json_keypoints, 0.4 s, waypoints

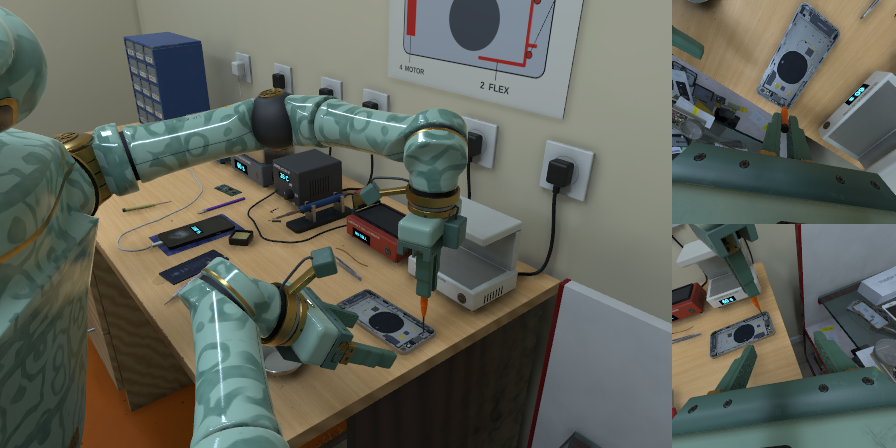R 555 43 82, 73 38 -56, 46 -89 1, 80. L 649 145 92, 0 0 -100, 54 84 0, 10. Base. Camera 520 -506 529, 0 89 -46, 100 -1 -2
{"right": {"points": [467.4, -2.6, 150.0, 532.2, 87.3, 82.1, 578.6, -1.5, 82.6]}, "left": {"points": [649.3, 144.8, 211.9, 657.2, 157.2, 91.9, 641.3, 132.2, 92.0]}, "base": [0.0, 0.0, 0.000]}

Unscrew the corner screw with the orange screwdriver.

{"right": {"points": [467.3, -2.7, 150.1, 532.2, 87.2, 82.2, 578.5, -1.6, 82.7]}, "left": {"points": [648.5, 143.9, 213.7, 657.8, 146.8, 93.7, 638.7, 140.9, 93.7]}, "base": [0.0, -0.1, 0.000]}
